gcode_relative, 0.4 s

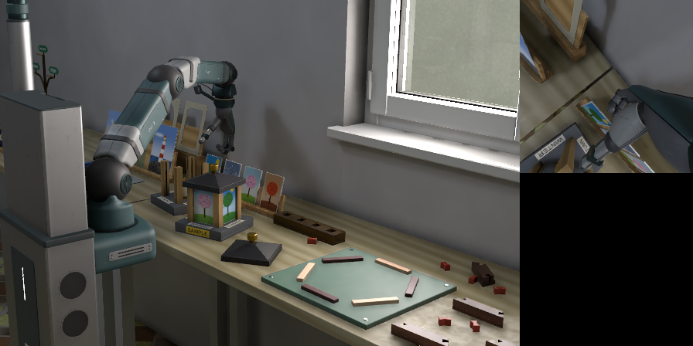R 582 312 139, -60 -10 -79, 78 13 -61, 66, tips 15 -13 123, 23 67 97, 5 70 104. Base. Camera -761 -1630 710, 60 76 -26, 79 -62 1

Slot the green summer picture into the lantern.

G91 G1 X0.0 Y0.0 Z0.0 A0.0 B0.0 C0.0 S27.4
M100 (thumb) -0.5 43.3 1.9
